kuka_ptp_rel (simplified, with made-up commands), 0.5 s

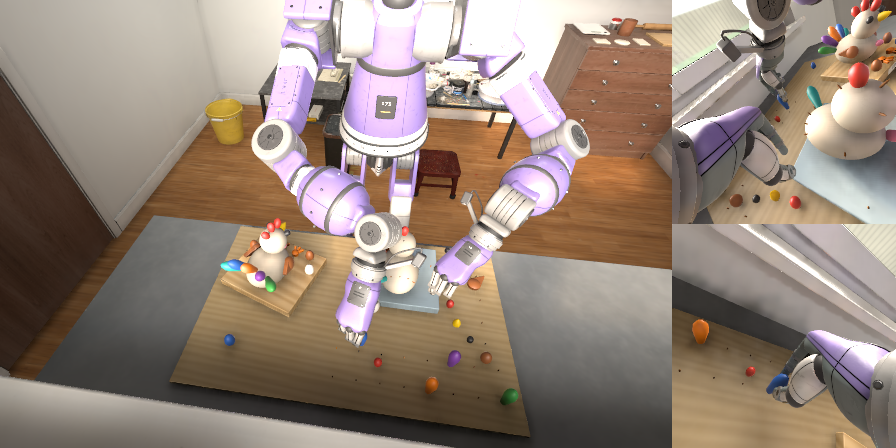R joints 75 10 -76 69 24 -76 80, 583 -5 78, -3 3 -100, 95 -30 -4, 7, tips 15 32 124, 15 64 125, 6 44 68, -10 40 60. L joints 40 48 -39 107 58 -53 -2, 457 153 93, 0 -10 -99, -76 64 -6, 10, tips 15 -29 124, 15 -64 126, 7 -44 74, -10 -40 66. Torso joints 499. Base. Camera 911 -11 728, -69 -10 -72, -14 99 0

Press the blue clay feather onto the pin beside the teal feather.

R: PTP_REL {A1 -0.52, A2 4.88, A3 8.65, A4 6.83, A5 17.27, A6 -3.63, A7 -8.23}
R: GRIP(0.0)
R: SET_thumb({thumb_x 0.6, thumb_y 0.4, thumb_z -0.6})
R: SET_index({index_x -0.1, index_y 0.5, index_z -0.6})
R: SET_middle({middle_x 0.1, middle_y 0.2, middle_z -3.9})
R: SET_ring({ring_x 0.0, ring_y 1.9, ring_z -3.9})
L: GRIP(10.1)
